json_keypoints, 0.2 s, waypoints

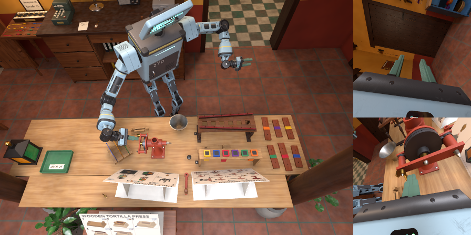R 463 -477 157, 36 75 -56, 81 -55 -21, 0. L 401 645 181, 48 88 2, 0 3 -100, 42. Base. Camera 1166 -529 1454, -45 25 -86, 55 83 -5
{"right": {"points": [420.0, -566.2, 224.2, 455.1, -471.1, 159.2, 471.3, -482.1, 155.1]}, "left": {"points": [344.1, 539.1, 177.8, 401.3, 645.3, 149.8, 401.5, 643.7, 211.3]}, "base": [0.0, 0.0, 0.000]}

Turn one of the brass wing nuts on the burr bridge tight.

{"right": {"points": [401.0, -553.0, 217.7, 437.1, -458.3, 152.6, 453.4, -469.4, 148.7]}, "left": {"points": [344.2, 539.1, 179.1, 401.7, 645.0, 150.4, 401.5, 643.9, 212.0]}, "base": [-0.1, 0.2, -0.001]}
